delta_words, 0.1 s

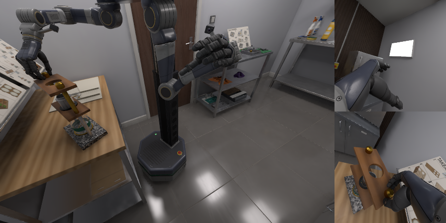R -571 206 566, -1 100 0, -3 0 -100, 32, tips 15 23 124, 24 70 125, 6 71 125, -10 41 66, -22 40 58. L 49 105 316, -85 26 -45, -18 67 72, 96, tips 15 12 123, 21 -106 124, 4 -106 125, -13 -107 122, -28 -104 102. Base. Camera 1385, -3 62 78, 100 5 0

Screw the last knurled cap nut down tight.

R left 1 down 1 ccw 20 open 1t500499500i500499500m500500499r500500499l500500500 L left 1 tipaway 0 B500500500
